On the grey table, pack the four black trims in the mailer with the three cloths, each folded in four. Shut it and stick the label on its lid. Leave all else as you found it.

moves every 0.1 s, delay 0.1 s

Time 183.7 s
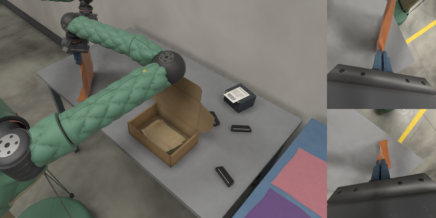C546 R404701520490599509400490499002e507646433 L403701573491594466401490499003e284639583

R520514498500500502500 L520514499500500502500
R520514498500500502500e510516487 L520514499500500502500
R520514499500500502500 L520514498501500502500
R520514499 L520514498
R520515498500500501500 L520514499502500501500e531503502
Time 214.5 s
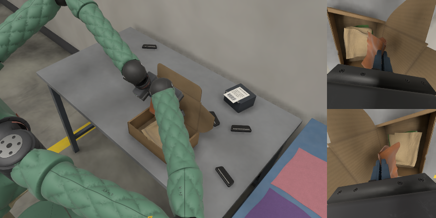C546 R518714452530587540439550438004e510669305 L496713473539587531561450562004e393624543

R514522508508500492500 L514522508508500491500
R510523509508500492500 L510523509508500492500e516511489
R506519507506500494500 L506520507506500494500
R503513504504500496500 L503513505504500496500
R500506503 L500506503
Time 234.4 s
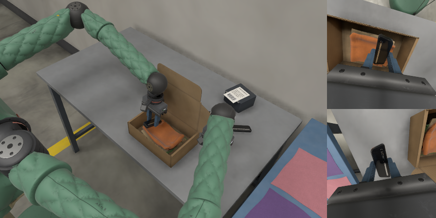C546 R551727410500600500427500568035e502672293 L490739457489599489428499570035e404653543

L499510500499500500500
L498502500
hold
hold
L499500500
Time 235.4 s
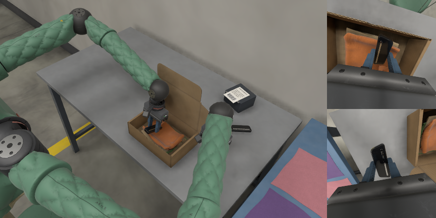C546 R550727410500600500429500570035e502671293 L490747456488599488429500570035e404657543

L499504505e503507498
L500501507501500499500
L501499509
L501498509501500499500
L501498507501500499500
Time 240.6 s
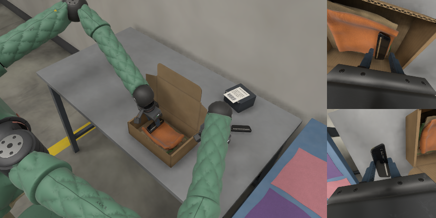C546 R548727412500600500429500570035e503671294 L490743467518597518429500570044e400637541

R482499517 L482463500498505504497
R478499521 L477469505497506504500
R475499524 L473473511497507504500
R474500525 L470477516498507505500e476493519
R474501525 L468481518498507505496e475495519
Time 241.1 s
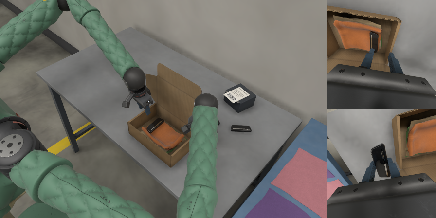C546 R536727424501600500429500570035e507670301 L478727472513598512438498578041e388629551

R473501525 L467487521497507504500e472501523
R473501525 L468492523498508503497e472505524
R474501526 L468495525498508503500e471506523
R474502526 L469496526498507503497e470507522
R475503524 L469496527498507503500e469507521
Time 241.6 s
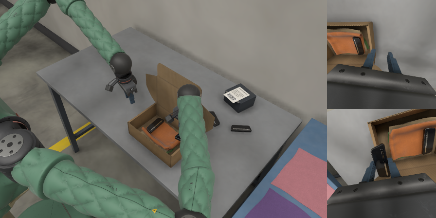C546 R522729438501600500429500570035e513669312 L460723485508599506450499587031e369629564

R476503523 L469496526499507503497
R477504522 L469497526499506503500
R478505520 L469497527499506502497
R480504519e509498525 L470498527498507502500e466507516
R482504518 L470498527498507503497
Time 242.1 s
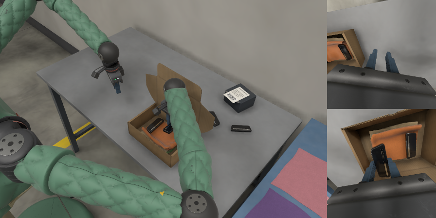C546 R510733450500600500429500570035e518669324 L444722499504600503462499592025e348631575

R484505515 L469498527499507503500
R486506512 L469498527499506502497
R489506510 L470498527499506502500e464509512
R491506508 L471499527499507502496e465508510
R492508506 L471499528499507501500e463509509
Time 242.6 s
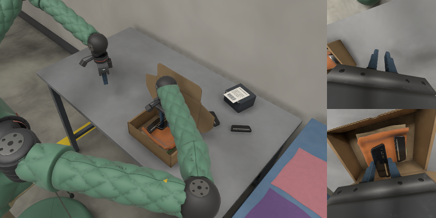C546 R504736457500600500428500570035e521669332 L428721515500600500474500597015e325634582

R493509505 L471499528500507500495
R494510505 L470499528501507500500
R495510504 L470499528500507500500
R496511503 L470499528500507500500e461510503
R496513503 L470499528500507501497e461508502
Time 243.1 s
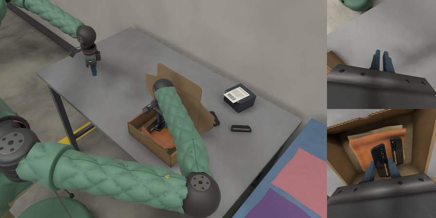C546 R501743460500600500428500570035e522672336 L412721531501600499488501599010e301639585

R496513502 L471498527500507501500e463510501
R497513502 L472499527500507500497e465511499
R498511501 L477499522501505500500
R498508500 L483499516501504500500
R499503499 L491499508
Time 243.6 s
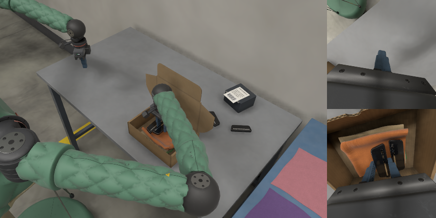C546 R500750461500600500429500570035e522674338 L399721543500600500499500600000e281644584

hold
hold
hold
hold
hold
R499500500
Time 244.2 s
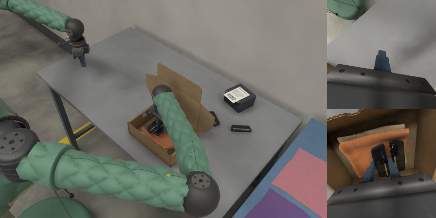C546 R500750460500600500428500570035e522674338 L398721544500600500499500600000e280644584

R499502500
R499504500
R499506499500501500500
R499506499
R499506499
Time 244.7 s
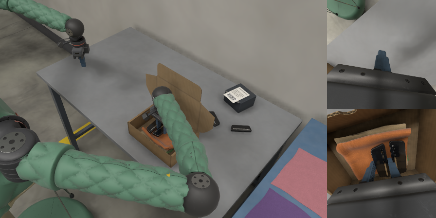C546 R500753460500600500429500570035e522675338 L398721544500600500499500600000e280644584

R499505500
R499503500e502498506
Re502497507
Le505500501
Re501502505
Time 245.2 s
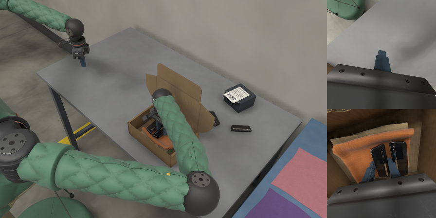C546 R500756460500600500429500571035e523675338 L398721544500600500499500600000e280644584

hold
R499500499
R499499500500500500510
R499499500500500500506
hold
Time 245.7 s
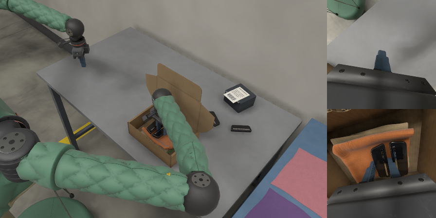C546 R500756461500600500429500571036e523675339 L398721544500600500499500600000e280644584

R499498499
hold
hold
hold
hold
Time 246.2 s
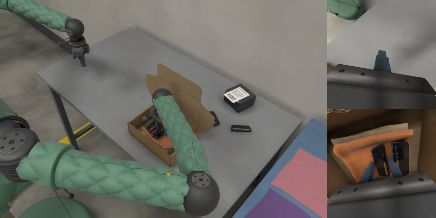C546 R500756460500600500429500571041e522675338 L398721544500600500499500600000e280644584

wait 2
R499491500
R499481500
R499471499500499500500
R498464499500498500507
R497462497500494500500
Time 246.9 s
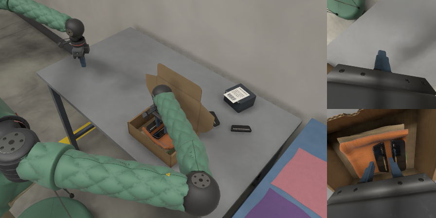C546 R500747460500600500428500570041e522672337 L398721544500600500499500600000e280644584

R495461494500491500512e499487497
R493463490500490500500e498487495
R491465488499490500503e498489495
R492472489499492500500
R494481492500494500500
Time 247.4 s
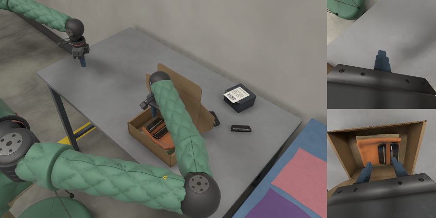C546 R497727456500600500418500557056e520666332 L398721544500600500499500600000e280644584

R496489495
hold
hold
hold
hold
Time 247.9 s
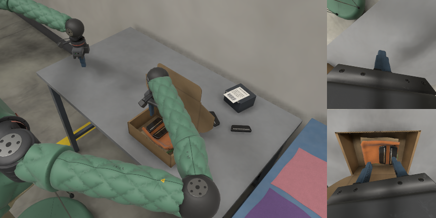C546 R496724454500600500416500554056e520665330 L398721544500600500499500600000e280644584

B500496500
B501488500
B501479500
B502470499
B503463499
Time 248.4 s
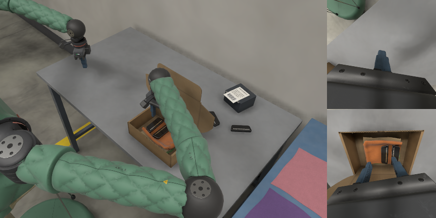C546 R501724450500600500416501554056e526665324 L403722540500600500499500600000e288644579

B503456499
B503451499
B503446499
B503444498
B503443498
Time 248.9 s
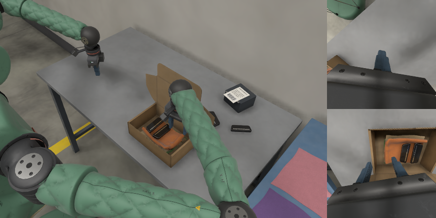C546 R519724434500600500416500554056e543665310 L422721524500600500500500600000e304644565

B504441498
B504442499
B503444499
B503449498
B503452498
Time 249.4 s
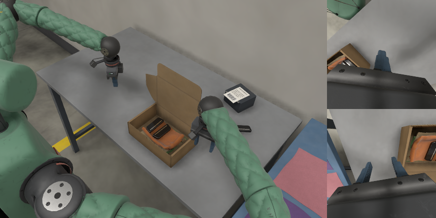C546 R546724410500600500416500555056e570665284 L449721501500600500500500600000e333644541

B502459499
B502466499
B502475499
B501483500
B500492500
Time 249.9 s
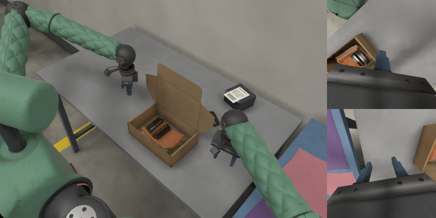C546 R560724397500600500416500555056e583665273 L464721488500600500501500600000e346644530

hold
hold
hold
hold
R508500504500497500500
